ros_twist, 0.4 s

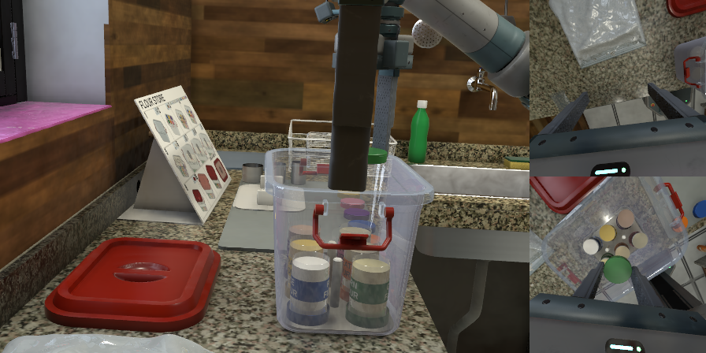R 451 167 244, 0 -1 -100, -60 -80 1, 58. L 481 556 310, 0 0 -100, 0 -100 0, 128. Base. Camera 485 1005 392, 13 -96 -23, -99 -14 4

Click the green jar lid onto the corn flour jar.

right_twist: {linear: {x: -0.003, y: 0.066, z: 0.001}, angular: {x: 0.00, y: 0.00, z: 0.00}}
right_gripper: {position: 0.048}
left_twist: {linear: {x: 0.000, y: 0.000, z: 0.000}, angular: {x: 0.00, y: 0.00, z: 0.00}}
left_gripper: {position: 0.128}
cmd_vel: {linear: {x: 0.000, y: 0.000}, angular: {z: 0.000}}
